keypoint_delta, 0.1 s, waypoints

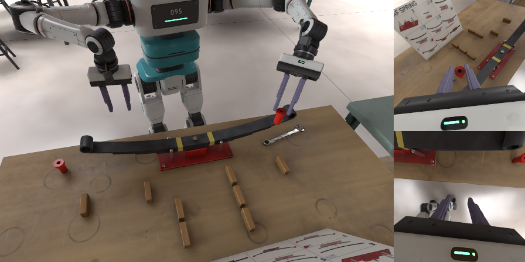R -267 608 644, 0 100 1, -99 0 -17, 54. L 292 519 554, -31 71 -64, -90 0 45, 32. Base. Camera 743, 2 75 66, 100 -3 0

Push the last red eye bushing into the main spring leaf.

R433507426495501514504500482 L500500500529500486471500514 B500500500
